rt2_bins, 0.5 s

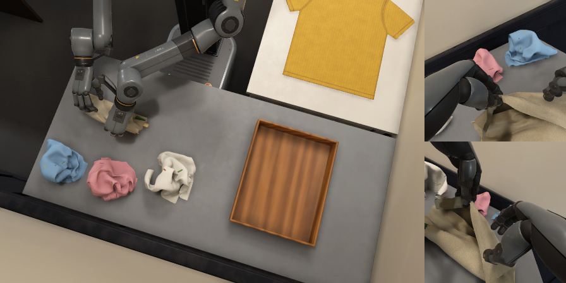R 556 -168 72, 38 26 -89, 92 1 39, 42, tips 17 18 123, 26 76 124, 6 77 124, -15 77 121. L 620 -68 93, 1 -29 -96, -100 -1 0, 0, tips 17 -40 125, 24 -54 126, 6 -52 127, -13 -47 121. Base. Camera 783 347 1165, -19 -6 -98, -30 95 0

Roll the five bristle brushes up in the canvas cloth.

0 126 133 126 130 115 128 138 128 128 128 128 128 128 128 128 128 128 128 128 128 128 131 124 127 128 255 128 128 128 128 128 128 128 128 128 128 128 128 128 128 128
